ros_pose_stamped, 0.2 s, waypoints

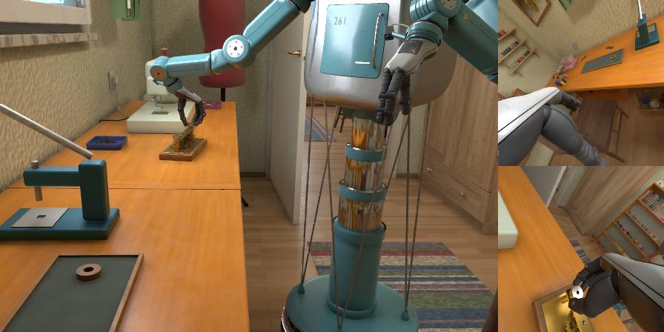R 251 -587 86, 0 -1 -100, -96 30 0, 21, tips 14 27 124, 24 63 125, 6 64 125. L 406 319 269, 0 0 -100, -98 -19 0, 96, tips 15 12 123, 21 -106 124, 4 -106 125. Base. Camera 1171 758 413, -64 -71 -29, -75 66 2
right_pose: {position: {x: 0.2513, y: -0.5870, z: 0.0864}, orientation: {x: 0.594, y: -0.805, z: 0.003, w: 0.002}}
right_gripper: {position: 0.0212}
right_thumb: {thumb_x: 0.0136, thumb_y: 0.0274, thumb_z: 0.1241}
right_index: {index_x: 0.0244, index_y: 0.0629, index_z: 0.1247}
right_middle: {middle_x: 0.0056, middle_y: 0.0643, middle_z: 0.1252}
left_pose: {position: {x: 0.4062, y: 0.3185, z: 0.2694}, orientation: {x: -0.773, y: 0.634, z: -0.001, w: 0.000}}
left_gripper: {position: 0.0960}
left_thumb: {thumb_x: 0.0152, thumb_y: 0.0120, thumb_z: 0.1231}
left_index: {index_x: 0.0212, index_y: -0.1056, index_z: 0.1242}
left_middle: {middle_x: 0.0041, middle_y: -0.1062, middle_z: 0.1253}
base: {forward: 0.0000, left: 0.0000, turn_left: 0.000}

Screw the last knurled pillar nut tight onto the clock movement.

right_pose: {position: {x: 0.2523, y: -0.5871, z: 0.0864}, orientation: {x: 0.632, y: -0.775, z: 0.001, w: -0.002}}
right_gripper: {position: 0.0241}
right_thumb: {thumb_x: 0.0136, thumb_y: 0.0254, thumb_z: 0.1241}
right_index: {index_x: 0.0244, index_y: 0.0649, index_z: 0.1247}
right_middle: {middle_x: 0.0056, middle_y: 0.0663, middle_z: 0.1251}
left_pose: {position: {x: 0.4066, y: 0.3184, z: 0.2696}, orientation: {x: -0.773, y: 0.634, z: -0.001, w: 0.000}}
base: {forward: 0.0001, left: -0.0001, turn_left: 0.000}
